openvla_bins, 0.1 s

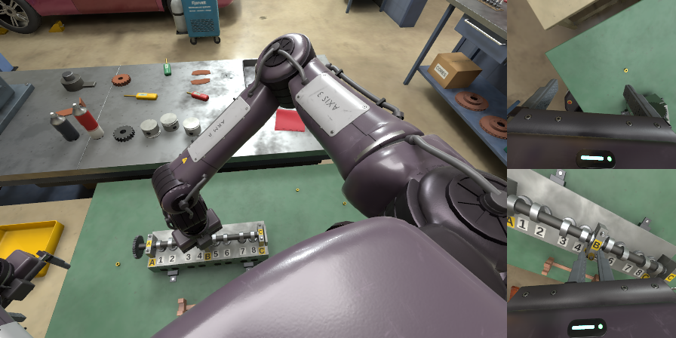R -138 208 653, 0 58 81, 81 -48 34, 17. L -497 284 546, 0 59 81, 41 -74 53, 110. Base. Head -36 54. Camera 792, 0 -59 -81

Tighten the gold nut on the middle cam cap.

128 128 128 127 103 93 40 128 128 128 128 128 128 255 128 128 128 128 128
